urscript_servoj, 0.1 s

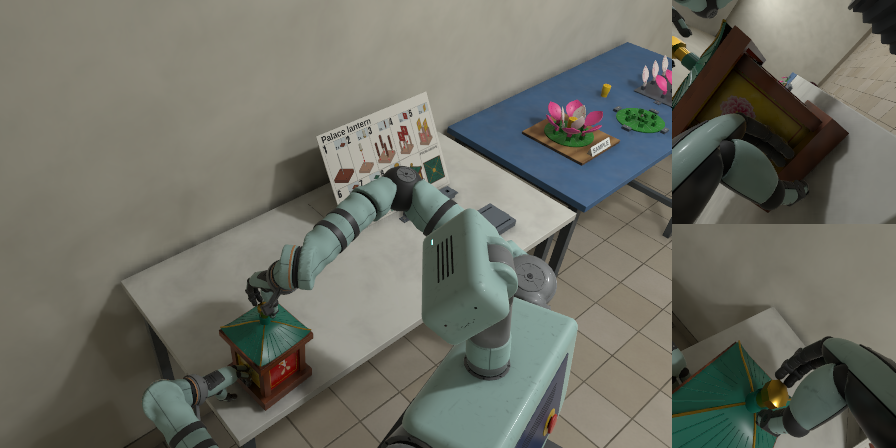R joints 109 35 -78 102 102 -111 134, 502 16 230, 0 -1 -100, 99 -15 0, 36, tips 12 14 104, 18 63 106, 3 64 105. L joints 44 20 -7 69 123 -113 -42, 514 100 29, -5 -43 -90, 15 89 -43, 26, tips 13 -20 104, 18 -59 105, 4 -59 105. Torso joints 218. Base. Camera -89 597 1167, 44 -61 -66, -80 -60 2
servoj([1.8955, 0.6190, -1.3668, 1.7827, 1.7868, -1.9324, 2.3466]) # right
rq_move(140) # right
set_thumb([0.012, 0.014, 0.104]) # right
set_index([0.018, 0.063, 0.106]) # right
set_middle([0.003, 0.064, 0.105]) # right
servoj([0.7687, 0.3425, -0.1176, 1.2115, 2.1400, -1.9712, -0.7377]) # left
rq_move(172) # left
set_thumb([0.013, -0.020, 0.104]) # left
set_index([0.018, -0.059, 0.105]) # left
set_middle([0.004, -0.059, 0.105]) # left
set_torso([0.218])
set_base([0.000, 0.000, 0.0000])

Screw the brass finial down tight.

servoj([1.8959, 0.6200, -1.3650, 1.7787, 1.7887, -1.9318, 2.3431]) # right
rq_move(195) # right
set_thumb([0.013, 0.025, 0.105]) # right
set_index([0.018, 0.051, 0.106]) # right
set_middle([0.003, 0.054, 0.106]) # right
servoj([0.7715, 0.3302, -0.1290, 1.1868, 2.1068, -1.9670, -0.7485]) # left
rq_move(161) # left
set_thumb([0.013, -0.021, 0.104]) # left
set_middle([0.003, -0.065, 0.109]) # left
